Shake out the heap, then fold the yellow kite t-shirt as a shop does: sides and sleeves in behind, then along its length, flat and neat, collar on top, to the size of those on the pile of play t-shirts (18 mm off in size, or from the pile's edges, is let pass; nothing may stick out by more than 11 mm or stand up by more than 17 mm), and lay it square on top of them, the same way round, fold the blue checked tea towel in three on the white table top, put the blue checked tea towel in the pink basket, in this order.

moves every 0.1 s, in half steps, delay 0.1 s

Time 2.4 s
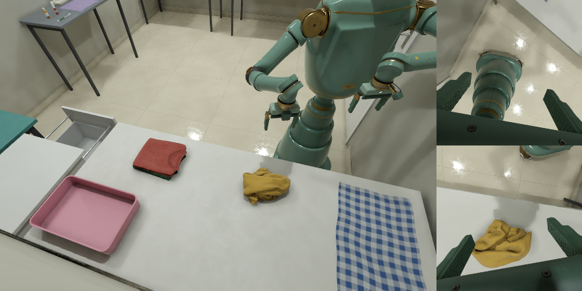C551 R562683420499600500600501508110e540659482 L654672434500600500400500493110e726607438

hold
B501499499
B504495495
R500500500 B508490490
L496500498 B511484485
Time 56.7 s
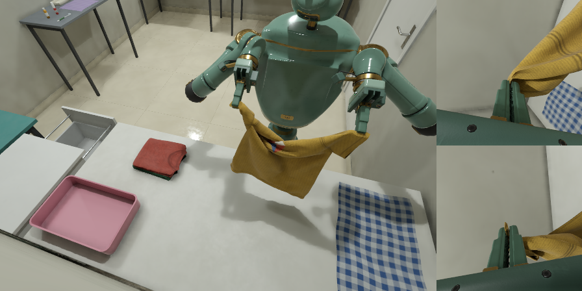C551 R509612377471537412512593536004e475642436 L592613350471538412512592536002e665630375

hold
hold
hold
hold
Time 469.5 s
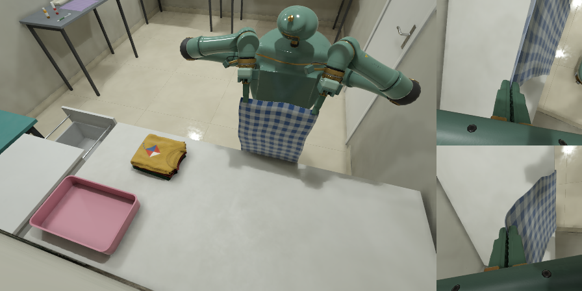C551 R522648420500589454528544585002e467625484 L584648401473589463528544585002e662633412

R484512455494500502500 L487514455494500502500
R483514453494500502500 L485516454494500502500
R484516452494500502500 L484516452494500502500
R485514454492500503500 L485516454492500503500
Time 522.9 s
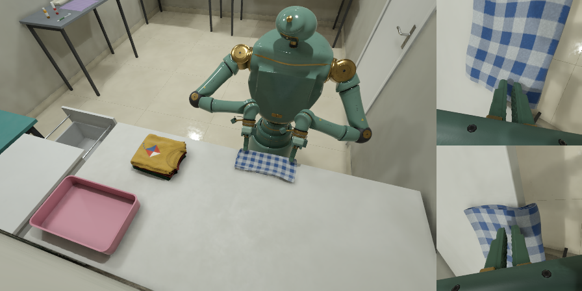C551 R528735429486578439525563574006e468696487 L585735412475578443525562574010e668709432

R501494512467498509510 L508494511467502512505
R501494514469498508500 L508494514468502514500
R502494516466500508514 L509494516470502513504
R501492519466500508500e502514523 L511492514468502511500
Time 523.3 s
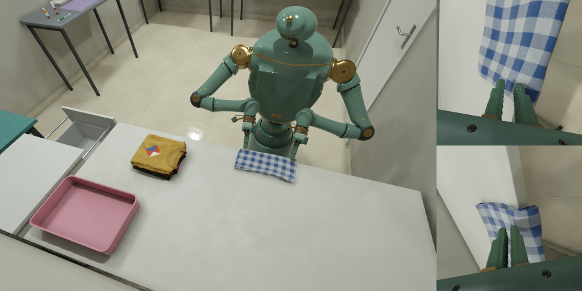C551 R528734432482559422519580557018e468701493 L587734415468560427519580557019e674710437

R501494519469498508509e501510519 L512494516468502511507
R501496522469498508500e501512522 L514496522470504513500
R503500528469498508507e501516522 L515500526471504511507
R503502528469496508500 L513502525471504511500
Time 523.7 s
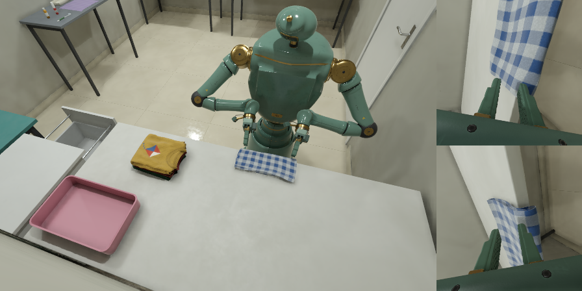C551 R528733438480538410512592536034e469704498 L589733419462539416512592537033e679710441

R501506522473496507503 L511504519473504510504
R500510513481498504500 L508510511480504507500
R500516507491498502504 L504514505491502504503
R500520503496498501500 L504518502495502504500
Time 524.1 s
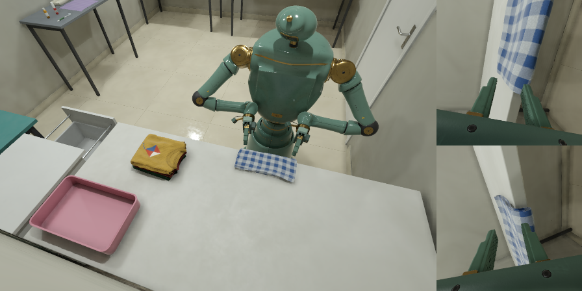C551 R529736441482524405508597523041e469705500 L591735422458524413508597523040e681710443

R498522501496498501503 L503520500496502501503
R498526501496498501500 L503522500496502501500
R498526501497500502500 L501520502497502502500
R498516501498500501500 L500512503
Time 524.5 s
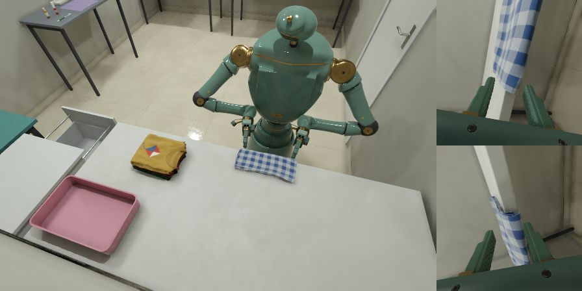C551 R528741441483521404507598520044e470707501 L592740422456521413506598520043e681710444

R501504502 L500504500
L500500500
hold
R500500500500500500504 L499500498499500498504
R499502496 L496500488
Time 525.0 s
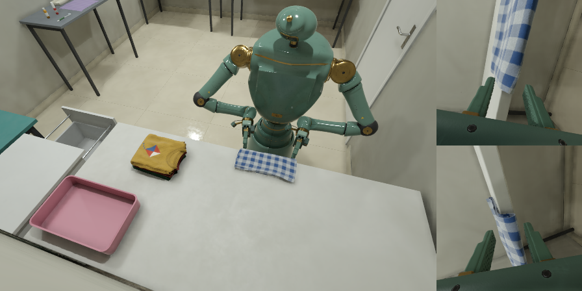C551 R528742441483521404507598520047e470707501 L592740422456521413506598520047e681711444

R497504490 L492500476500500500497
R494502482e498492484 L491502474e491494482
R493500478 L492502476
R493500473 L493500480
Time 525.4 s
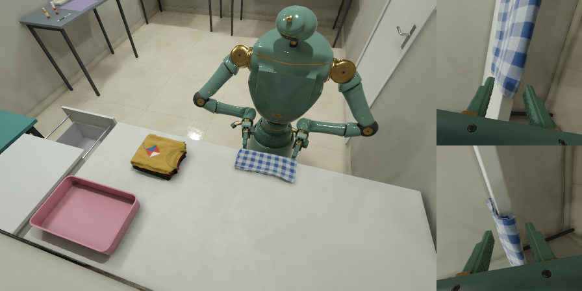C551 R527742438483520404507598520048e470706498 L590741417456520412507598519044e679710441

R493498473 L492500483
R495498479 L496500488
R495498484500500500495 L498498491500500500496
L500496497
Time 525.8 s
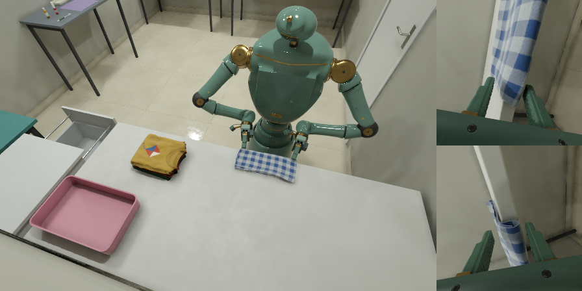C551 R526742433483521404507598520047e469704496 L589741414456521413507598520043e679709440

R500494500500500500494 L500494500500500500495
R500488503 L500492503
R500484503500500500495 L500488503500500500495
R501484504 L501488502
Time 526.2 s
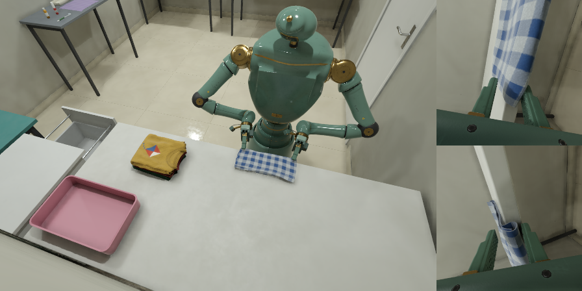C551 R526741433483521404507598520032e469703496 L589740414456521413507598520030e679709440

R502486503500500500494 L501488502500500500495
R502488503 L501490504
R501490504498500501493 L501492504500500500493
R500498503 L501498502
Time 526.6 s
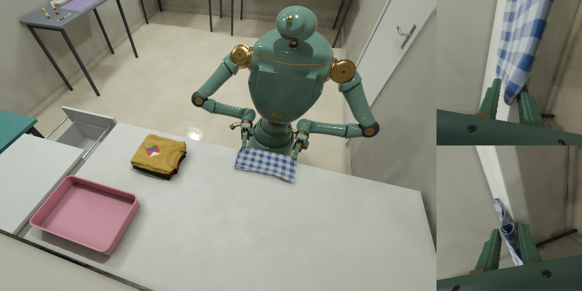C551 R526738433483521404507598520019e468703497 L589737414456521413507598520018e680708440

R500504503500500500491 L501504502500500500493
R501506502500500500491 L500508503
R501508502500500500496 L501508504498500501494
R501508502e502500493 L502508503
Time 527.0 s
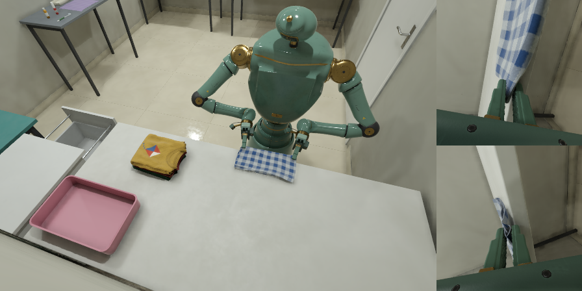C551 R526739434483520404506598519006e469704497 L589738415456521413507598520005e680709440

R501506502 L501506502
R501502502
hold
R500500500500500500508 L500500500502500499509
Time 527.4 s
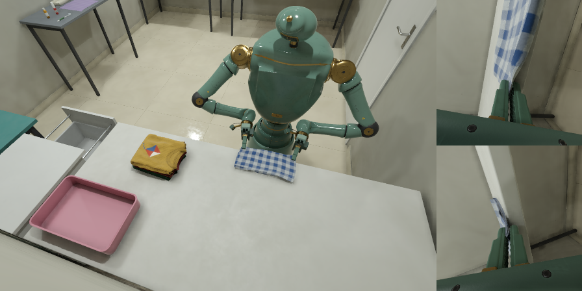C551 R526740434483520404507598520006e469704496 L589739415456520412506598519005e680709440

R500500500500500500490 L500500500502500499490
hold
hold
hold
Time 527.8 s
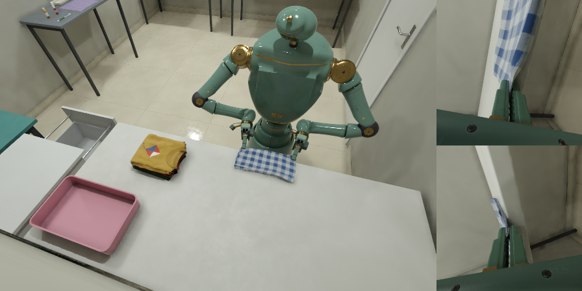C551 R526740434483520404507598520005e469704496 L589739415456520412507598519004e680709440

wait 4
R499490498504500499500 L499492498504500499500
R496480495509500498500 L499482496510500497500
R497476492512500496500 L498476491512500496500e501484484
R497474490512498496500 L496474488512500496500
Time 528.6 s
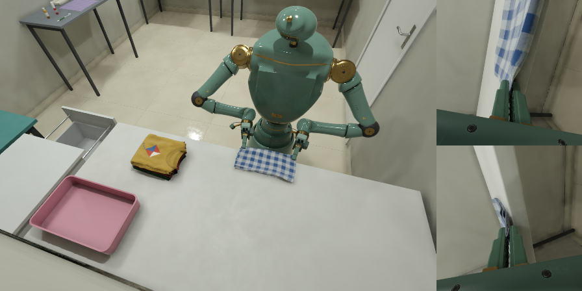C551 R526737433483525405508597524005e467701496 L589737414456525414508597524004e680707439

R498472487512498496500 L495472486512498496500
R495470486512500496500 L495470484512498496500
R492470483512500496500 L494468482514500495500
R493468478514500495500 L493468478514500495500
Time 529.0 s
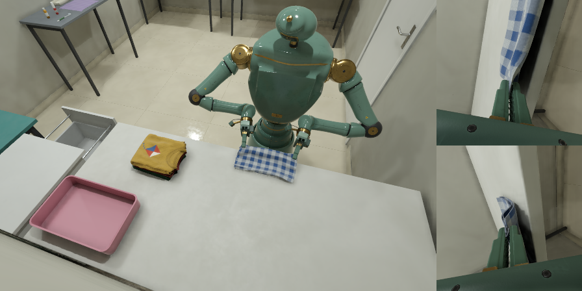C551 R525731430484534407511594533005e464696495 L588731411458534416511594533004e680704435

R491464472516500495500e486462478 L491464472516498495500
R490462470516498495500 L490462470516498495500
R489462468516498495500 L489460468516500495500
R489460466516498495500 L488458467516500495500e485472466
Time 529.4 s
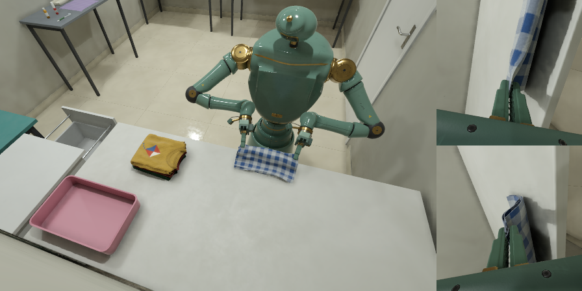C551 R522723423487547413515588545005e461688490 L585722404460547421515588545004e678700430

R488458464515498496500 L488458464516498495500e481470464
R487458462515498496500 L488458464514498495500
R487458462515500496500 L488456464514498495500
R487456462515500496500 L488454464515498496500
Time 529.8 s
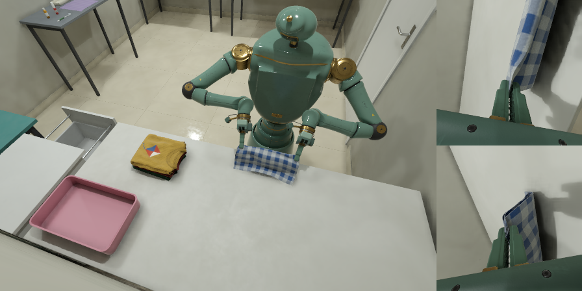C551 R520715415489555417517583553005e459678486 L583714397462555426517583553004e674694423

R487454460515498496500 L490454463515498496500
R487454460515498496500 L488452464514498495500
R487454462510498497500 L488452464512498496500
R488452464508498497500 L489452466509498498500
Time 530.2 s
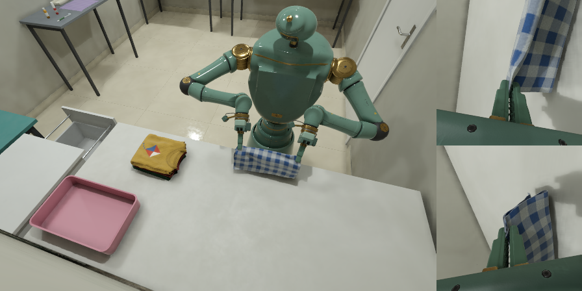C551 R517705406491564424519576562005e459668482 L580704389465564432519576562004e669687416

R489452466506498498500 L491452472506498498500
R490454470504498499500e502462489 L491454474504498499500
R490454473504498499500 L491454474504498499500
R490454473504498499500 L491454477504498499500
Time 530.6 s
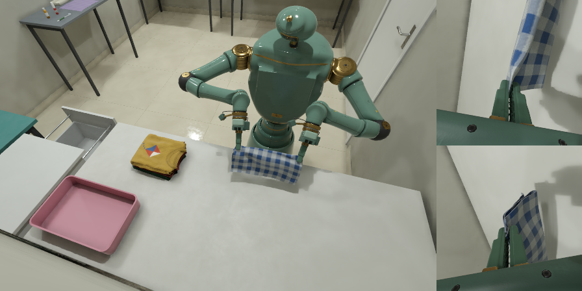C551 R515695399493567426519573565005e459660480 L578694382467568434519573565004e664680412

R488454474504498499500 L492454479
R489454476 L492454479502498499500
R491454477502498499500 L491454482503498500500
R490456480 L492454483503498500500
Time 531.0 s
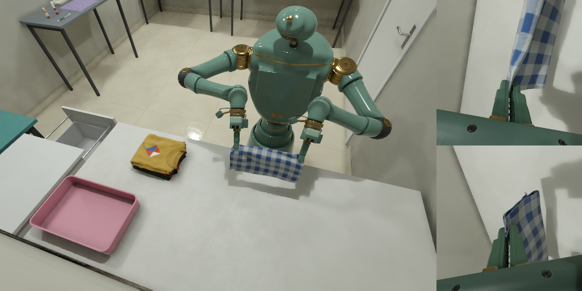C551 R512684393495569428519571568005e460655478 L576683377468569436518571568004e660674409

R491454482501498502500 L492454486502498499500
R492458483501498502500 L493458488
R496474491 L497474492500498500500
R499490498
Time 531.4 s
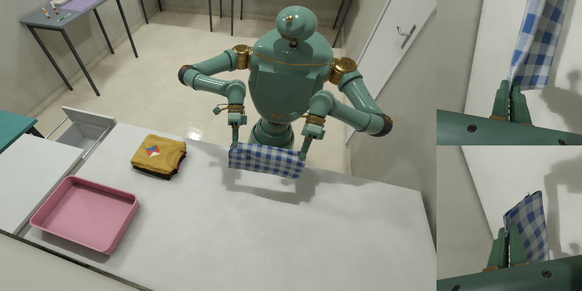C551 R511676389496570429518571568005e461651477 L575675374469570436518571569004e657668407

hold
hold
hold
hold
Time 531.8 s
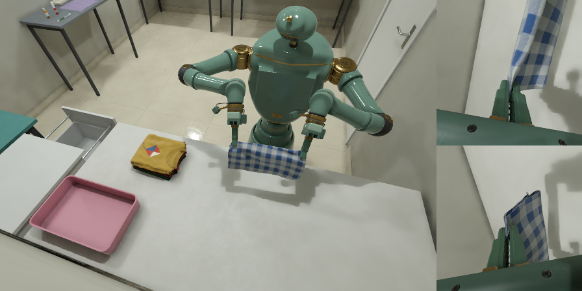C551 R510676389496570428518571568005e461651477 L575675374469570436518571568004e657668407

hold
L502498503
hold
hold
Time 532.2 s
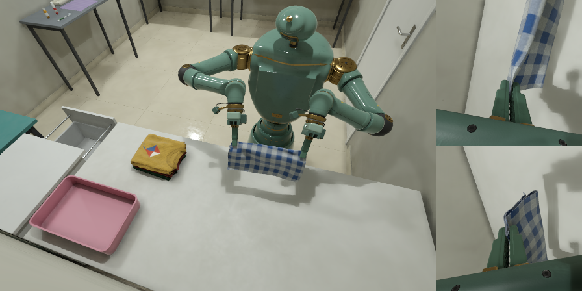C551 R510676389496570428518571568005e461651477 L575675374469570436518571568004e657668407

hold
hold
hold
hold
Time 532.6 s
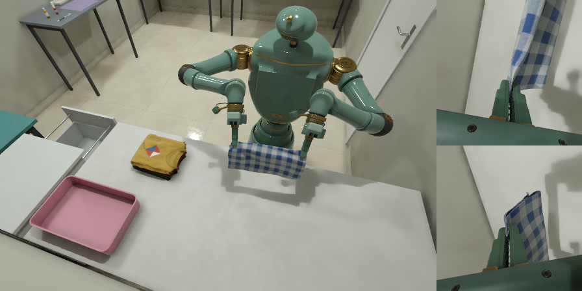C551 R510676389496570428518571568005e461651477 L575675374469570436518571568004e657668407

hold
hold
hold
hold
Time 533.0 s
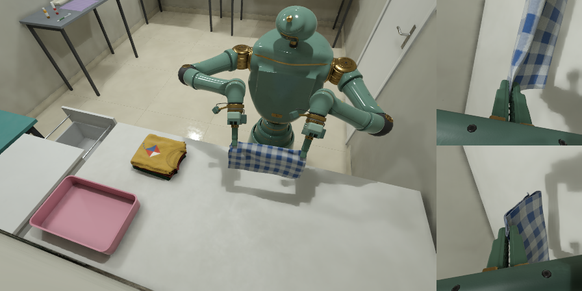C551 R510676389496570428518571568005e461651477 L575675374469570436518571568004e657668407

hold
hold
hold
hold
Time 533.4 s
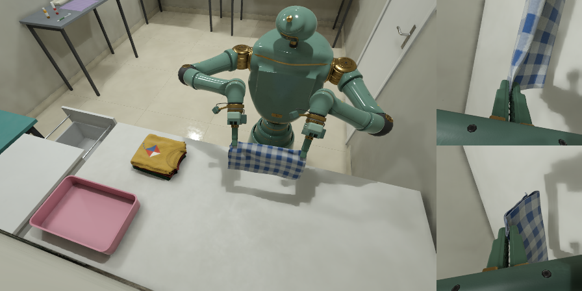C551 R510676389496570428518571568005e461651477 L575675374469570436518571568004e657668407

hold
hold
hold
hold
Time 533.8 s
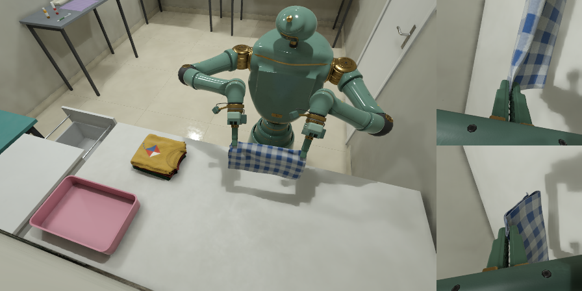C551 R510676389496570428518571568005e461651477 L575675374469570436518571568004e657668407

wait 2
B501497500
B503491499
L497500502 B505486499
B508481499
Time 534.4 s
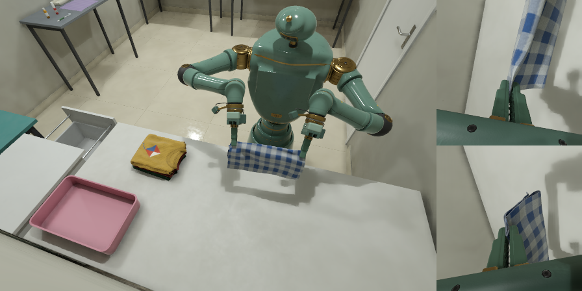C551 R508676390495570428518571568005e457651477 L572675374469570436518571568004e653668407

B510476499
B512471498
B514467498
B516462498
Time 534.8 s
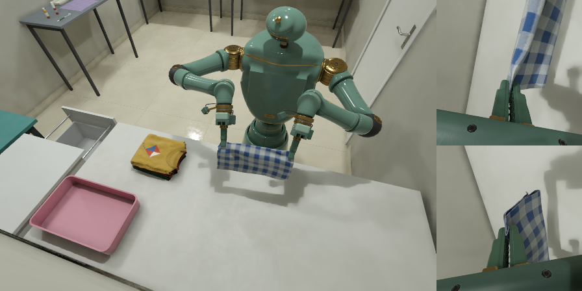C551 R495676389495570429518571568005e444651477 L559675374468570436518571568004e640668405

B517458497
R498500501 B518454497
B520451497
B522448497
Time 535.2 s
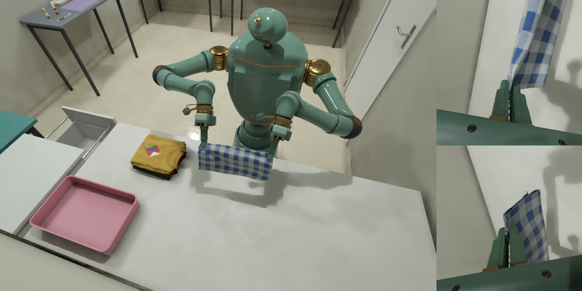C551 R474676388495570429519571568005e422651476 L538675373468570436519571568004e617668404

B522446496
B523444496
B523443497
B524441497
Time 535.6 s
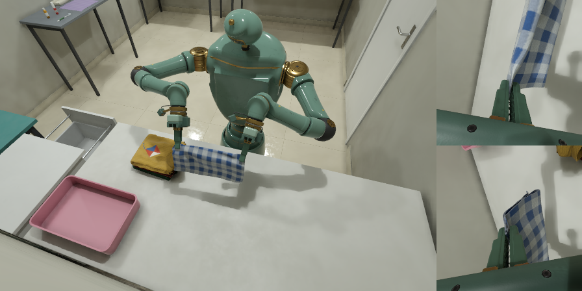C551 R446676388494570429519571568005e396651476 L510675371467570436519571568004e590668402

B524440496
B524441496
B524441496
B524442496
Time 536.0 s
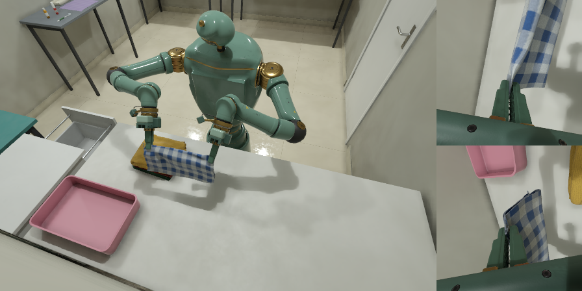C551 R417676388493570429520571567005e367651477 L481675370467570437520571568004e561668400

B523444497
B522446497
B522447497
B521450496
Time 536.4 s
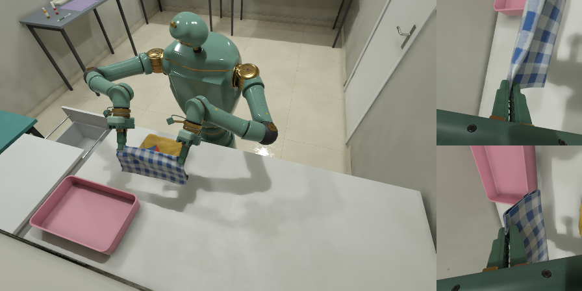C551 R390676388492570429521571567005e341651477 L453675370466570437521571568004e534668398

B519454497
B517457497
B515462497
B514466498
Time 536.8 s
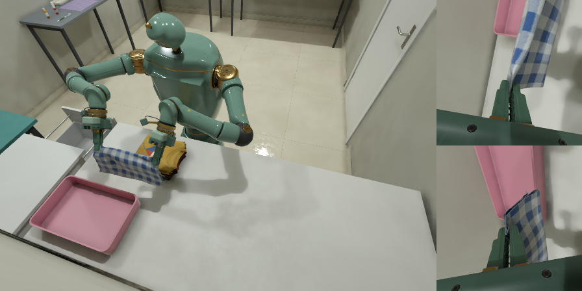C551 R367676388492570429522571567005e321651478 L431675369466570437521571567004e513668397

B512471499
B510475499
B508480499
B506486499
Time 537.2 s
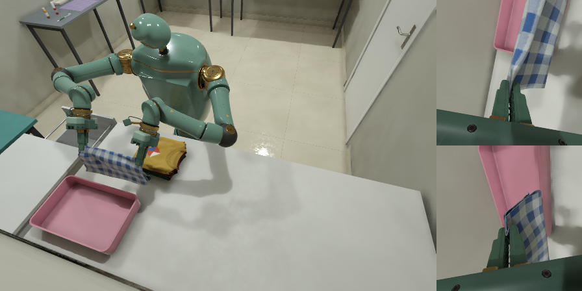C551 R354676388492570429522571567005e309651478 L417675369465570438522571567004e500668397

B504491499
hold
hold
hold
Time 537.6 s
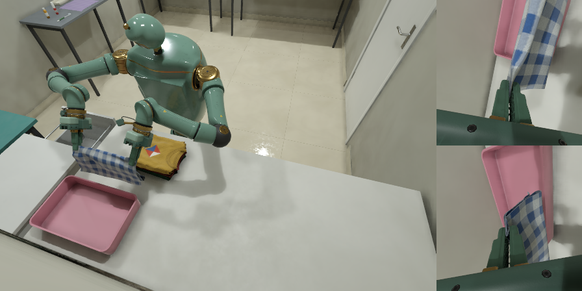C551 R350676388491570429522571567005e306651479 L413675369465570438522571567004e498668397

hold
hold
hold
hold
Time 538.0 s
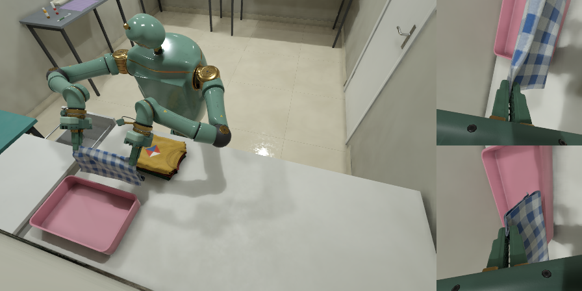C551 R350676388491570429522571567005e306651479 L413675369465570438522571567004e498668397

hold
hold
hold
hold
